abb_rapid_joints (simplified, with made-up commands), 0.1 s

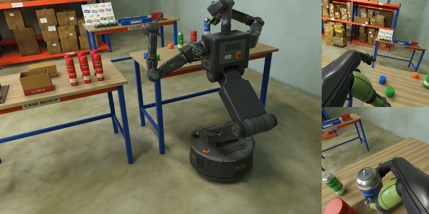R joints 101 50 -69 116 59 -90 122, 533 -170 1046, 51 51 -70, 71 -71 0, 45, tips 15 12 125, 25 72 126, 6 74 124, -10 43 56, -22 42 51. L joints -1 64 70 128 89 -84 60, 337 396 1094, 60 -56 -57, -80 -49 -36, 96, tips 15 12 123, 23 -106 124, 6 -106 125, -10 -40 66, -21 -39 59. Torso joints 244. Base. Camera -1461 1031 1472, 83 -30 -46, -37 -93 -6
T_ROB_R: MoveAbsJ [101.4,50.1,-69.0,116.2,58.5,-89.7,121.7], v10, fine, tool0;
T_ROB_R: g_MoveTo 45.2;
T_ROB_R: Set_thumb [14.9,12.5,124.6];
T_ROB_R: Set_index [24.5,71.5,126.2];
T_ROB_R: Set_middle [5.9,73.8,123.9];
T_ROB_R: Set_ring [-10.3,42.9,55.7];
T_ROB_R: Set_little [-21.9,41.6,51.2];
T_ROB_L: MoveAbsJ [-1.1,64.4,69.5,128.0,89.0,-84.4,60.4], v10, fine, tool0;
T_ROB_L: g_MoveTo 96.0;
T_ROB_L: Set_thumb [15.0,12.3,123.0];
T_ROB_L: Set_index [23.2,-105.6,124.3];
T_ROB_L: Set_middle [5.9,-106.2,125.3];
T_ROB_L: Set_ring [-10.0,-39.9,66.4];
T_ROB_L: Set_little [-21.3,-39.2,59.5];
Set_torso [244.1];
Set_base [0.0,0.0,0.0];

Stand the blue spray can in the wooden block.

T_ROB_R: MoveAbsJ [97.3,51.0,-71.7,114.5,53.9,-84.0,121.6], v300, fine, tool0;
T_ROB_R: g_MoveTo 30.1;
T_ROB_R: Set_thumb [19.3,38.9,119.7];
T_ROB_R: Set_index [21.4,50.3,120.1];
T_ROB_R: Set_middle [6.0,70.1,123.0];
T_ROB_R: Set_ring [-10.7,42.4,55.8];
T_ROB_R: Set_little [-21.2,40.7,52.0];
T_ROB_L: MoveAbsJ [-1.1,64.1,69.6,128.1,88.9,-84.4,60.3], v20, fine, tool0;
T_ROB_L: Set_thumb [15.0,12.0,123.1];
T_ROB_L: Set_index [23.3,-105.6,124.3];
T_ROB_L: Set_middle [6.0,-106.2,125.3];
T_ROB_L: Set_little [-21.0,-39.3,59.4];
Set_torso [245.6];
